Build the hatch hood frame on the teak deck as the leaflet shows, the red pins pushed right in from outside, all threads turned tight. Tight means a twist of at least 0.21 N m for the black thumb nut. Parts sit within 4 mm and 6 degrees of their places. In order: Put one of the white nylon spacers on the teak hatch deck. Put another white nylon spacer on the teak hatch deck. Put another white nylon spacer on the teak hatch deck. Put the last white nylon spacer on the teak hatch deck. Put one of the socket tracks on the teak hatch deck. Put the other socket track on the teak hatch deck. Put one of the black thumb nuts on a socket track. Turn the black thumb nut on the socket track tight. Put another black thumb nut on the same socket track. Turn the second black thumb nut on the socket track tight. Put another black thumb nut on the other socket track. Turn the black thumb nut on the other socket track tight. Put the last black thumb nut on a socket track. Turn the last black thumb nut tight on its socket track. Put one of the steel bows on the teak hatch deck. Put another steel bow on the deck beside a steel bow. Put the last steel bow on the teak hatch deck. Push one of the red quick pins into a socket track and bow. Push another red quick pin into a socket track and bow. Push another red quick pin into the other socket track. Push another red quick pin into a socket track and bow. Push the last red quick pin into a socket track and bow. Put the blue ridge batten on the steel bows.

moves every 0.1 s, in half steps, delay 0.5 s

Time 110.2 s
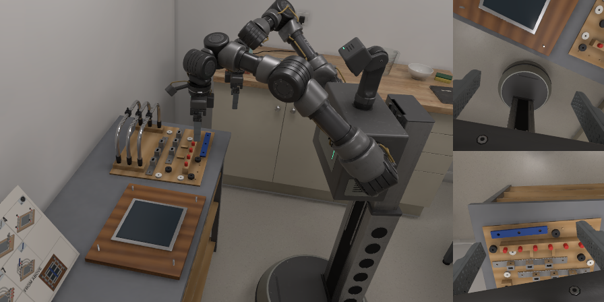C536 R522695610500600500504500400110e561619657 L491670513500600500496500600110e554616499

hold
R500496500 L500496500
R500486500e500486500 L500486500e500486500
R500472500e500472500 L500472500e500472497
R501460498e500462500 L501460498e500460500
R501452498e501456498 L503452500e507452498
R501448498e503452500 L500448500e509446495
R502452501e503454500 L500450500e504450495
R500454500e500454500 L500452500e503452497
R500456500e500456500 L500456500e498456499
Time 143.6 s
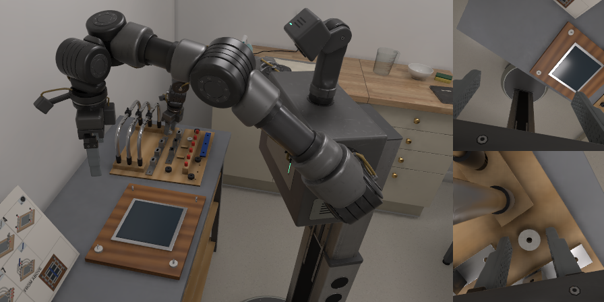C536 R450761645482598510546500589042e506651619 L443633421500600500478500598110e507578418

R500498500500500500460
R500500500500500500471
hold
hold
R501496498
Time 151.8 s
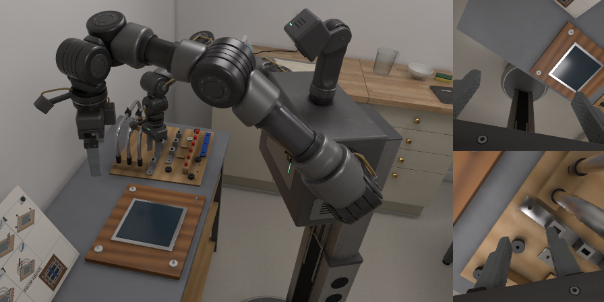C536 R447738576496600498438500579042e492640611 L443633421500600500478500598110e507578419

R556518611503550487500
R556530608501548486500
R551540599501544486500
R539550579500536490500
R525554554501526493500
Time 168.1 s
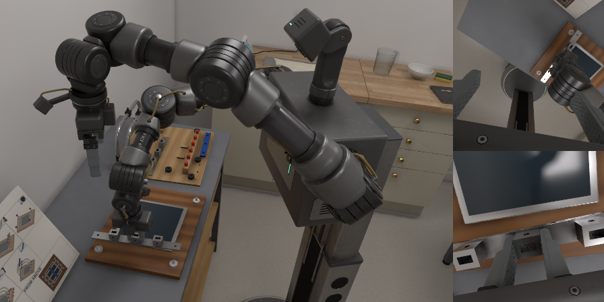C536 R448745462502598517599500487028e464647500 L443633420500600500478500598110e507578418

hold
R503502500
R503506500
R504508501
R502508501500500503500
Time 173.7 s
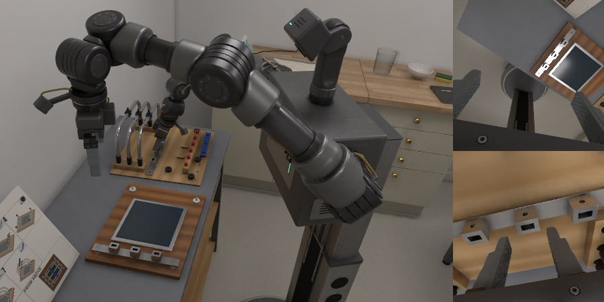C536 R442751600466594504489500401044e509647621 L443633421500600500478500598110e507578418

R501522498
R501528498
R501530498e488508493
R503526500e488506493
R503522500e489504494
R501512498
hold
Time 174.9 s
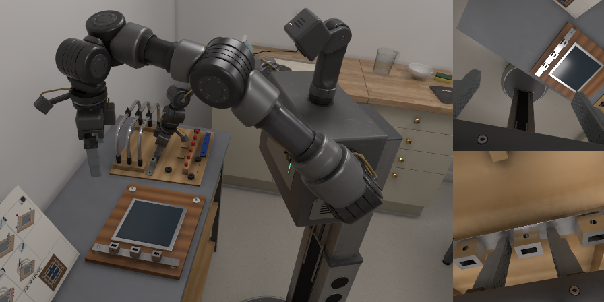C536 R443760599466594504489500401044e505649619 L443633421500600500478500598110e507578418

R500498500500500500472
hold
hold
R501490498
R503474497
R510460490502494501500
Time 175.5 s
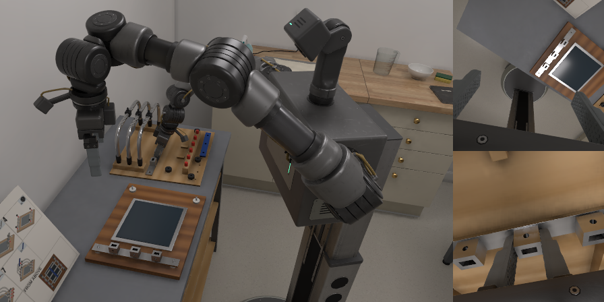C536 R443759599466594504489500401028e505649619 L443633421500600500478500598110e507578418

R526454478502482501500
R546460457500468500500
R562468437500456500500
R568476421500444500500
R567482407498436499500
R556486398498432499500
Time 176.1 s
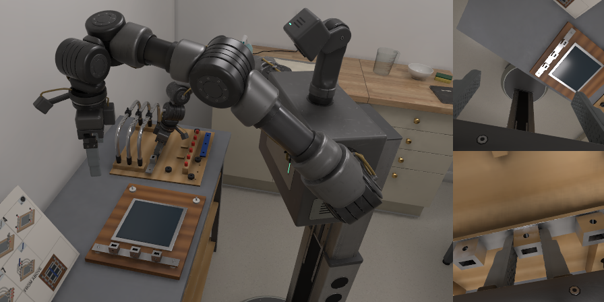C536 R444754598466594503492501400028e509646622 L443633421500600500478500598110e507578418

R544488391498428499500
R531490388498428499500
R518492385498430499500e432506467
R501494386500432500500e411504450
R488494389500434500500
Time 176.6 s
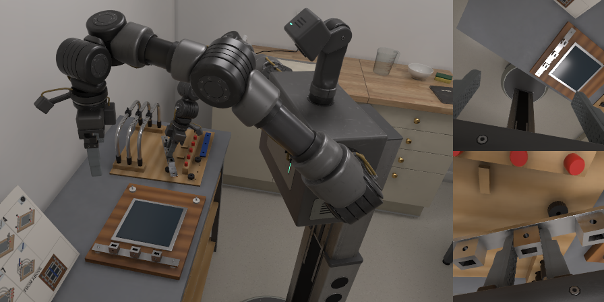C536 R460747578469594487540500408028e516645625 L443633421500600500478500598110e507578418

R481500401500442500500
R477506418500454500500
R479512441500468500500
R485516464500480500500
R493514484499490502500
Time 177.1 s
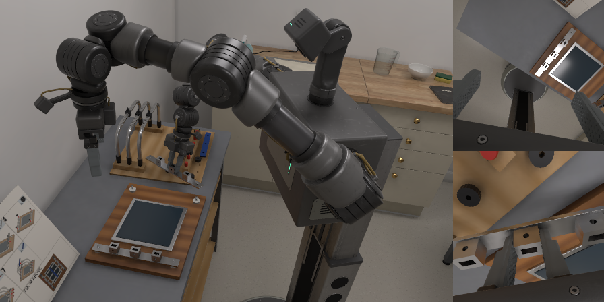C536 R465745548484594470588500452028e497647615 L443633421500600500478500598110e507578418

hold
hold
hold
hold
hold
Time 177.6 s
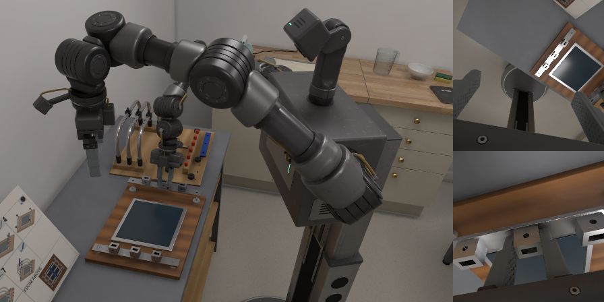C536 R460747532495594467598499482028e484649604 L443633420500600500478500598110e507578418

hold
R503502500
R503508500501500498500
R500510500
R500508500
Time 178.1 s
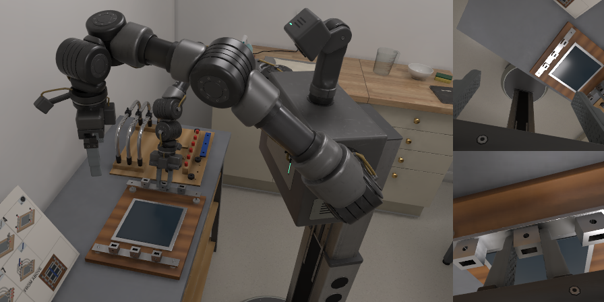C536 R460748531494594466599500484028e484650603 L443633421500600500478500598110e507578418

R501508498
R501508498
R502510501
R502510501
R500508500
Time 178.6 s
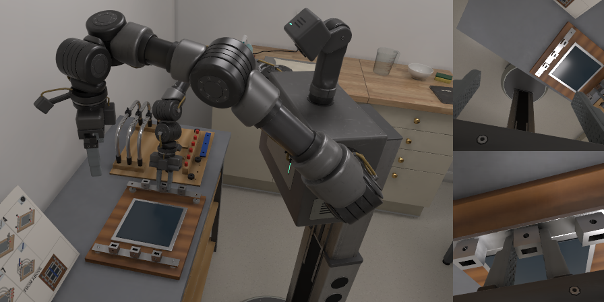C536 R460750531495594467599499484028e483651602 L443633421500600500478500598110e507578418

R498508499e495498496
R501508498
R500508500
hold
hold
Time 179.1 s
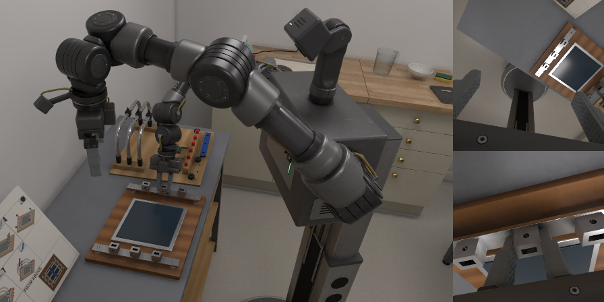C536 R460753531495594467599499484028e483653602 L443633421500600500478500598110e507578418

hold
hold
R501502498500500500514
hold
hold
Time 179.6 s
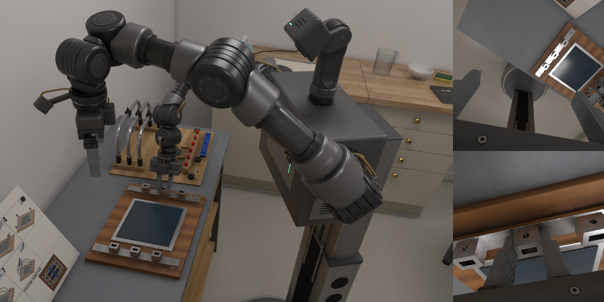C536 R460755531495594467599500484028e483653601 L443633420500600500478500598110e507578418

R500500500
R500488500
R500470500
R500460510503496500500
R501462527507486498500
R501476552514474499500
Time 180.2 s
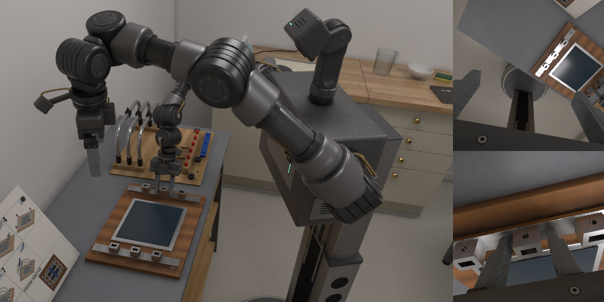C536 R460755531495594467599500484042e483653601 L443633420500600500478500598110e507578418

R499492580518460500500
R497504601524448502500e508472512
R497510617527442505500
R494512614528442507500
R495514600525450508500
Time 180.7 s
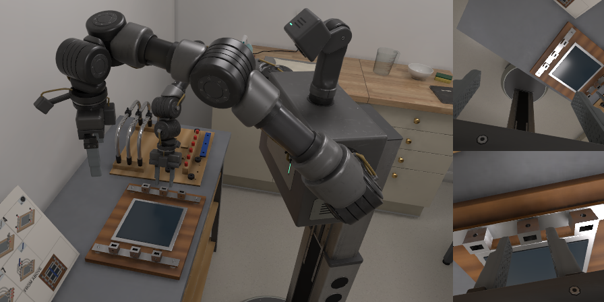C536 R460748535497595470600500491042e484649603 L443633420500600500478500598110e507578418

R495516579519460508500e518510515
R496520551512474505500
R498518527507486504500
R498508509503494503500
hold
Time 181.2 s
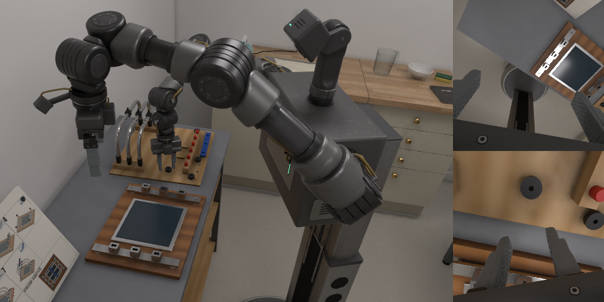C536 R459750565502600494591500542042e488643607 L443633421500600500478500598110e507578419

hold
hold
hold
R502512501
R503522500
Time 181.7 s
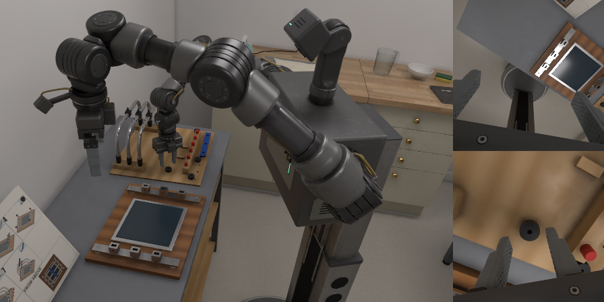C536 R458753573500600500584500554042e489645609 L443633421500600500478500598110e507578419

R503528500
R500526500
R500524500
R500522500
hold
hold
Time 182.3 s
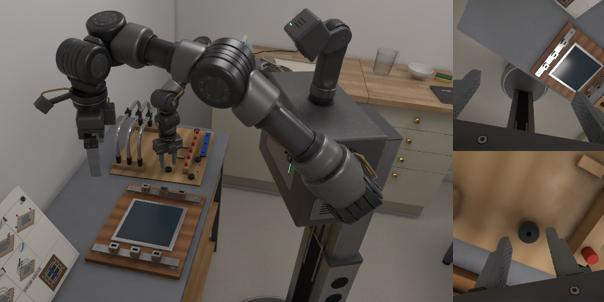C536 R459755573500600500585500553042e489646608 L443633421500600500478500598110e507578419

R502500501
hold
hold
hold
R501500498500500500460
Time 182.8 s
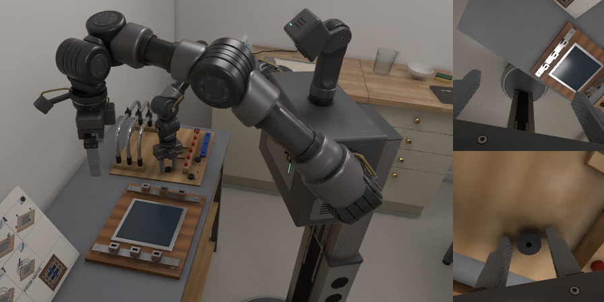C536 R459761573500600500585500553042e488650607 L443633421500600500478500598110e507578419

R501498498500500500460
R500498500500500500460
hold
R500500500
hold
R501490498
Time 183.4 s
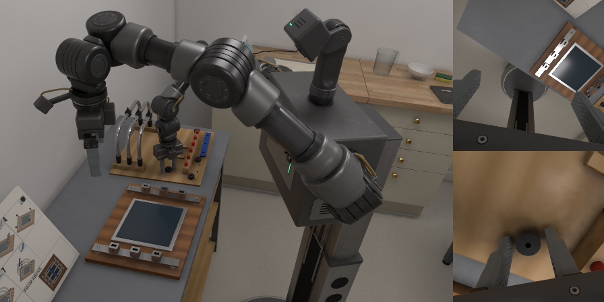C536 R459761573500600500585500553027e488650607 L443633421500600500478500598110e507578419

R500472497
R496456489500490500500
R489446470500476500500
R479450447500456500500
R470460423500436500500e450474454
R466472409501422498500
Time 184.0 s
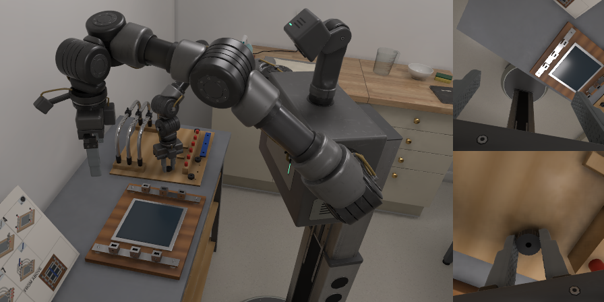C536 R459759573500600500585500553027e489648608 L443633421500600500478500598110e507578419

R464480400501416498500
R463486397500414500500
R462488398499414502500
R464490400499414502500e447484407
R465492401500414500500
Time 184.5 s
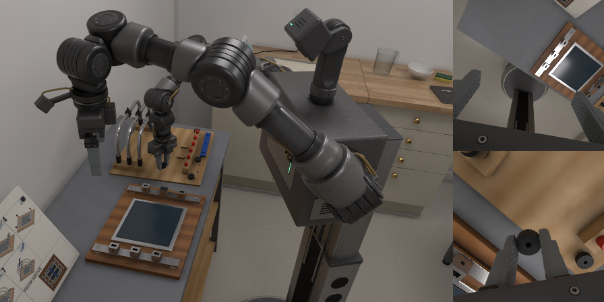C536 R454748560500600500558500581027e483643603 L443633421500600500478500598110e507578419

R462492398500414500500
R462494398500414500500
R464494400500414500500
R464496400499414502500
R464496400499414502500
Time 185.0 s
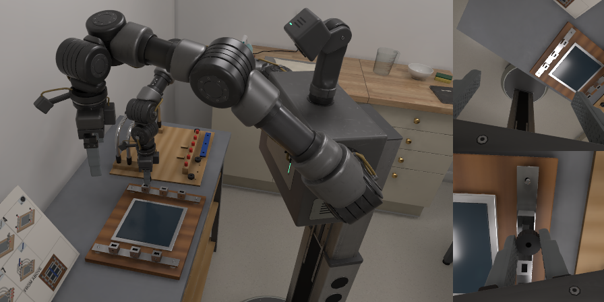C536 R444744533500600500481500598027e467640580 L443633421500600500478500598110e507578418

R462498398500412500500
R462498398500412500500e497506388
R464500400500414500500e506520393
R464504400500414500500e514528389
R464508403499414502500e522534383 Le502500501
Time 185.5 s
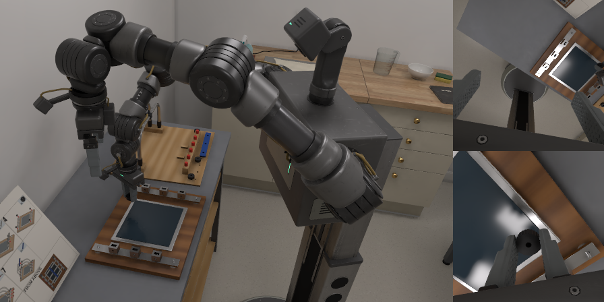C536 R432743503500600500412500548027e457637547 L443633421500600500478500598110e507578418

R466512412499420502500e529544384
R472518427499436502500e536550390
R481528445500452500500e544552409
R486528467500472503500e533546439
R491522485500486503500e521534468
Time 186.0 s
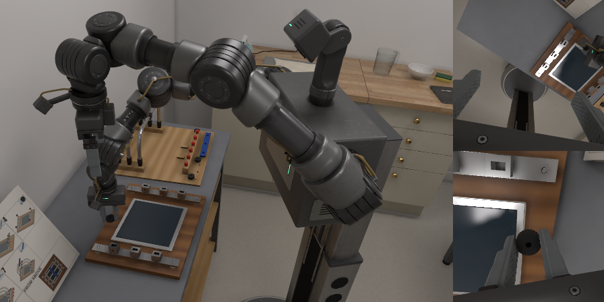C536 R422744476501600500405501469027e459643515 L443633420500600500478500598110e507578419

hold
R499502502
hold
hold
R501502498
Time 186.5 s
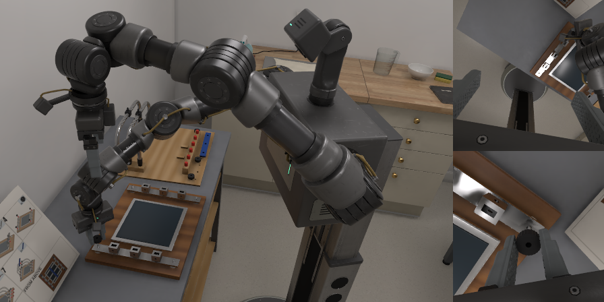C536 R417749463500600500423500436027e467653496 L443633420500600500478500598110e507578418

R503506500
R503510500498500499500
R502510501
R500510500
R500510500
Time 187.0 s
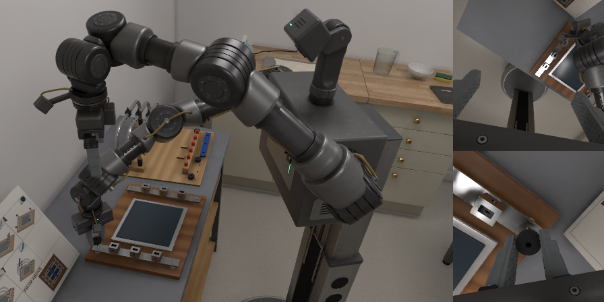C536 R417750463500600500424500435027e468655494 L443633420500600500478500598110e507578419

R500510500
R500510500
R500508500
hold
R500498497
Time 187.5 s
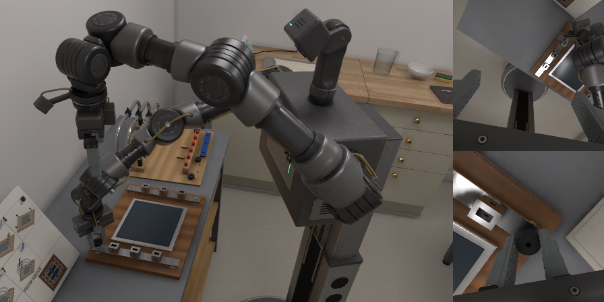C536 R417753463501600500424500435027e469658493 L443633420500600500478500598110e507578419

hold
R500496500
hold
hold
hold
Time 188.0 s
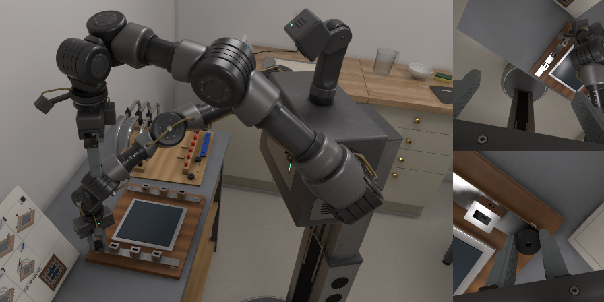C536 R417755463500600500424500435027e470660493 L443633421500600500478500598110e507578419

R500496500500548500500
R500496500500596500500
R501496498500614500500e513516485
R501496498500616500500e508508491
R501496498500616500500e504502495
R501496498500614500500e501500498
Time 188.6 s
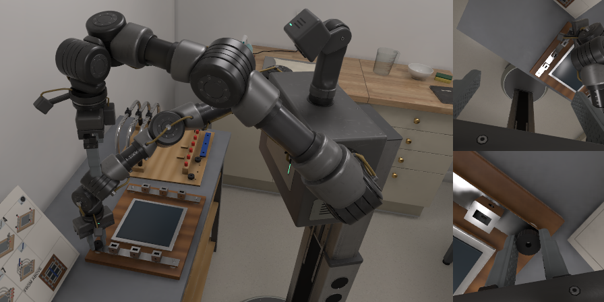C536 R417755463500600500424500435026e469659493 L443633420500600500478500598110e507578419

R500496500500614500500e500498500
R500496500500616500500e497496500
R500496500500618500500e499496502
R500496500500616500500e500498500
R501496498500614500500e500498500
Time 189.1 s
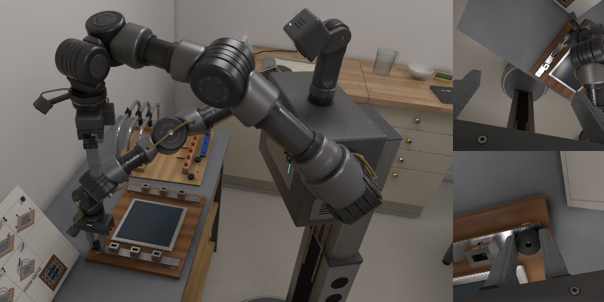C536 R417755463500600500404500528026e472663491 L443633420500600500478500598110e507578418

R501496498500614500500e500498500
R501496498500618500500e500498500
R501496498500618500500e500498500
R500496500500614500500e499496502
R500496500500614500500e499496502
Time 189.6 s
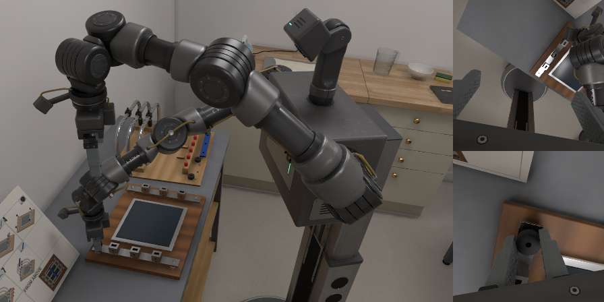C536 R417755463500600500478500598026e472663491 L443633420500600500478500598110e507578418

R500496500500616500500e499498502
R501496498500618500500e500498500
R501496498500616500500e501500498
R501496498500616500500e504502498
R501496498500616500500e500498500
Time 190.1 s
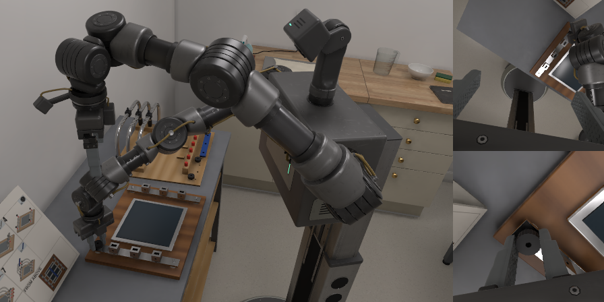C536 R417755463500600500581500558026e472663491 L443633421500600500478500598110e507578418

R501496498500616500500e500498500
R501496498500616500500e500498503
R500496500499616502500e500500500
R500498500499614502500e503504497
R500498500500608500500e502504494
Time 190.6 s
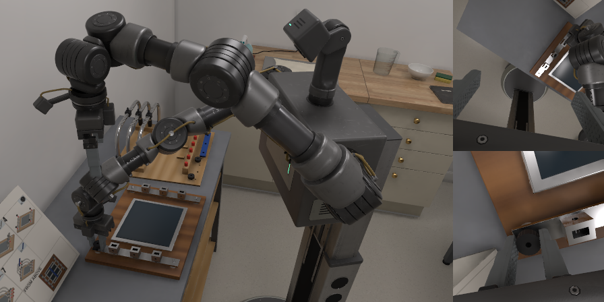C536 R417755463500600500594500465026e472663490 L443633421500600500478500598110e507578419

R501496498500568500500
R501496498500524500500
hold
hold
R501498498500500500500
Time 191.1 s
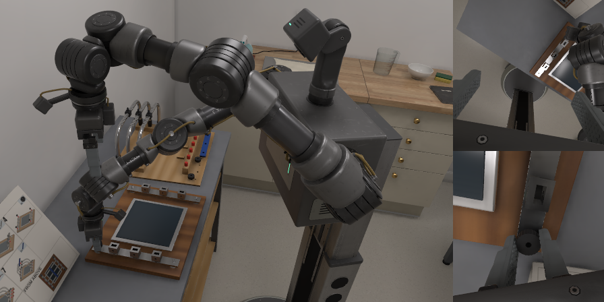C536 R417755463500600500514500401026e472664490 L443633420500600500478500598110e507578418

hold
hold
hold
R500500500
hold
hold
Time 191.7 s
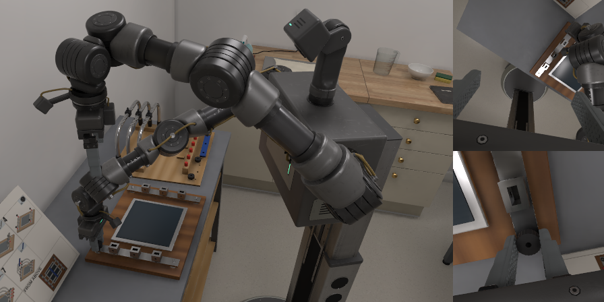C536 R417755463500600500484500401026e473664490 L443633420500600500478500598110e507578419

hold
R500500500500500500511
hold
hold
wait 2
R502498501500470500500
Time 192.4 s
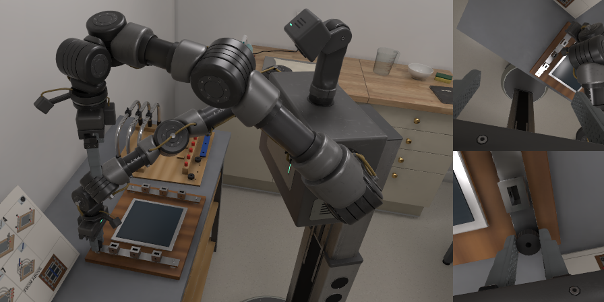C536 R417755463500600500484500401026e473664490 L443633421500600500478500598110e507578419

R500496500500422500500
R498496499500392500500
R500498500500384500500
R502500501500384500500e490482510
R502500501500384500500e499498502
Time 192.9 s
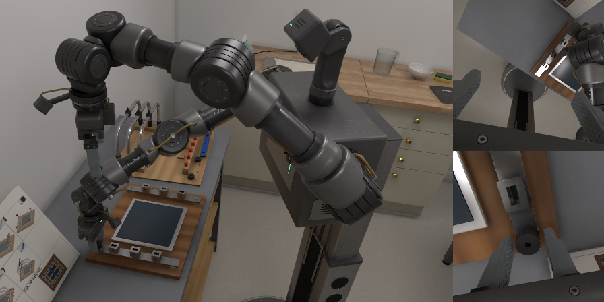C536 R417755463500600500492500400037e472664490 L443633420500600500478500598110e507578419

R500500500500384500500e501504498
R500498500500384500500e500500500
R500498500500382500500e499496502
R500500500500384500500e500498500
R500500500500384500500e501502498
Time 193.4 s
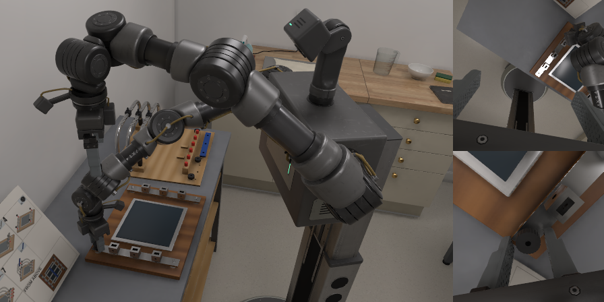C536 R417754463500600500582500443037e469658494 L443633421500600500478500598110e507578419

R500498500500384500500e500500500
R500500500500384500500e500500500
R500500500500384500500e503502500
R501500498499384502500e499500502
R500500500499382502500e497500503
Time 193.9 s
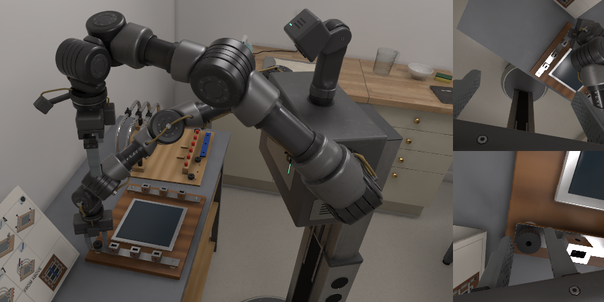C536 R417754463500600500593500536037e469658494 L443633420500600500478500598110e507578419

R502500501500384500500e499500502
R502500501500382500500e499500502
R500498500500382500500e500498500
R500498500500382500500e500498500
R500500500500384500500e500500497
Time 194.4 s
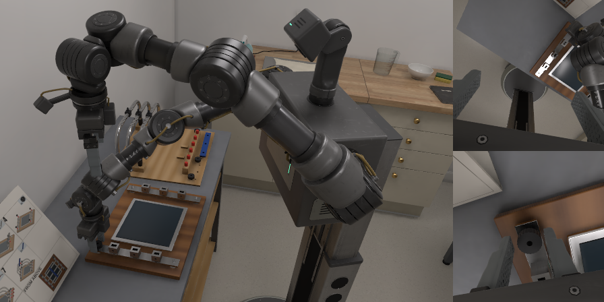C536 R417754463500600500513500599037e469658494 L443633420500600500478500598110e507578419

R500500500500384500500e501502498
R500500500500414500500e501502498
R500500500500460500500
hold
hold
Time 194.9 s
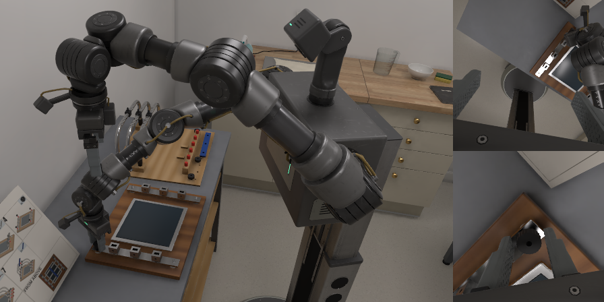C536 R417754463500600500418500557037e468658494 L443633420500600500478500598110e507578419

R501500498500500500463
hold
hold
hold
R500498500500512500500
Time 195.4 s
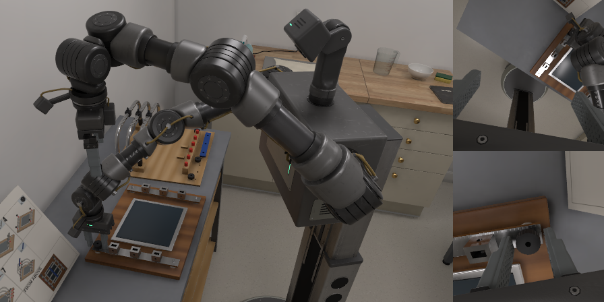C536 R417754463500600500401500511037e469658494 L443633420500600500478500598110e507578419

R500498500500554500500
R500498500500594500500e518530481
R502498501500614500500e517526483
R502500501500616500500e507510495
R502500501500618500500e500500500
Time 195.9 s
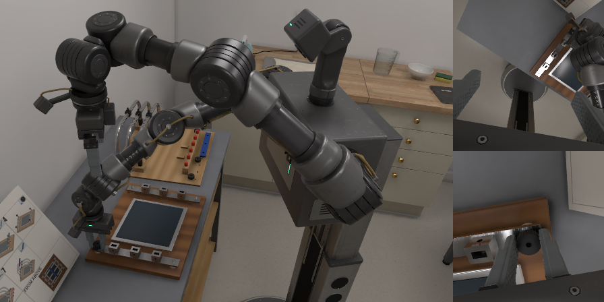C536 R417754463500600500401500514026e469658493 L443633420500600500478500598110e507578419

R503500500500618500500e501502498
R503500500500616500500e501502498
R503500500500616500500e498500499
R503500500500616500500e500500500
R501500498501616498500e501500498
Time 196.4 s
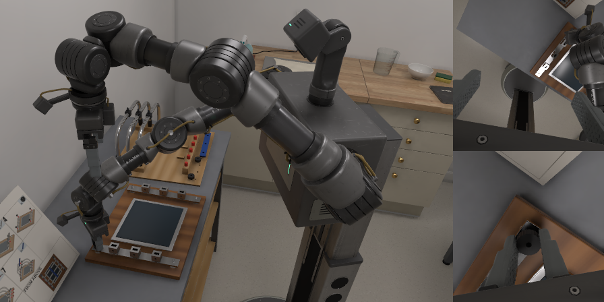C536 R417754463500600500457500590026e471662491 L443633420500600500478500598110e507578419

R501500498501616498500e500498500
R501500498500618500500e501502498
R501500498500618500500e500500497
R501500498500616500500e499498502
R501500498500618500500e499498502
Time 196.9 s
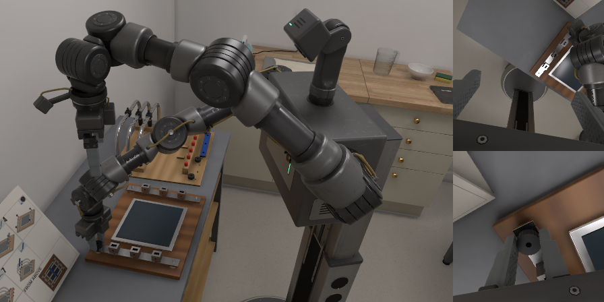C536 R417754463500600500559500580026e472663491 L443633421500600500478500598110e507578419

R500500497500618500500e501500498
R500500497500618500500e501500498
R500500497500616500500e501500498
R500500497500616500500e501500498
R500500497500616500500e503502497
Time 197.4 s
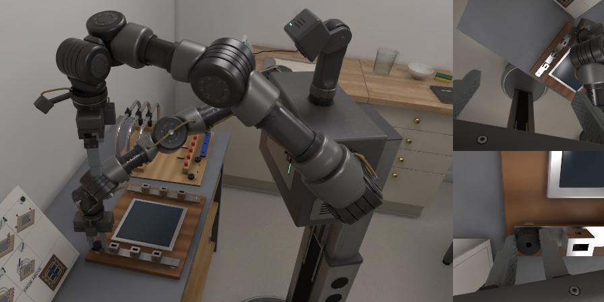C536 R417754463500600500599500485026e471663491 L443633421500600500478500598110e507578419

R498500499500616500500e505506494
R498500499500606500500
R498500499499566502500e508510494
hold
hold
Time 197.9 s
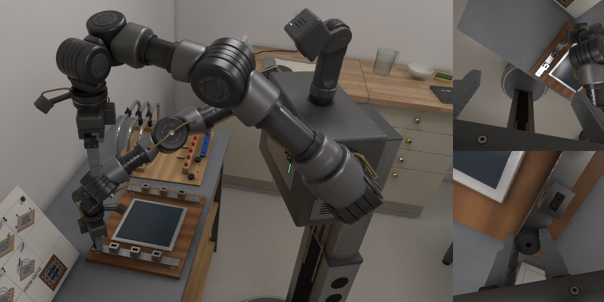C536 R418754463500600500533500405026e472663490 L443633421500600500478500598110e507578419

R498500499500500500511
hold
hold
hold
hold
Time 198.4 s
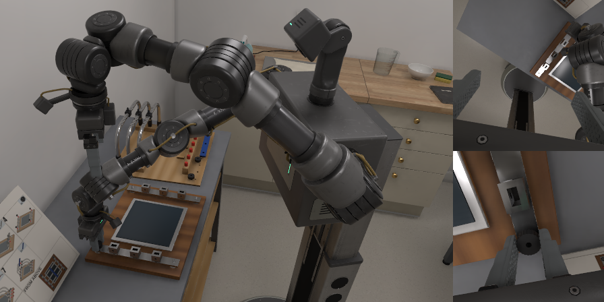C536 R418755463500600500483500401026e473664489 L443633420500600500478500598110e507578419

hold
hold
hold
hold
R500498500500470500500
R500500500500424500500
